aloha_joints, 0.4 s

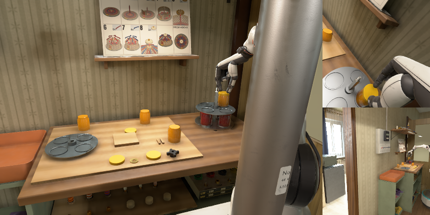R joints 35 40 57 13 76 -87, 727 -314 177, 0 1 -100, 93 36 1, 13, tips 21 43 177, 22 92 179, 9 64 89, -14 61 79, -31 60 72. Torso joints 469. Base. Camera -219 321 443, 90 -28 -32, -30 -96 1
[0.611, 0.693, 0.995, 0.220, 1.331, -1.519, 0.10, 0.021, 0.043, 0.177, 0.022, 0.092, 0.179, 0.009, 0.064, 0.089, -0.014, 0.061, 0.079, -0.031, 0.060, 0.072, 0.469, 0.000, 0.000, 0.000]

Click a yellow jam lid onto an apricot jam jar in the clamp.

[0.610, 0.694, 0.997, 0.218, 1.331, -1.517, 0.14, 0.021, 0.038, 0.177, 0.022, 0.095, 0.179, 0.008, 0.062, 0.105, -0.014, 0.058, 0.088, -0.030, 0.056, 0.084, 0.469, 0.000, 0.000, 0.000]
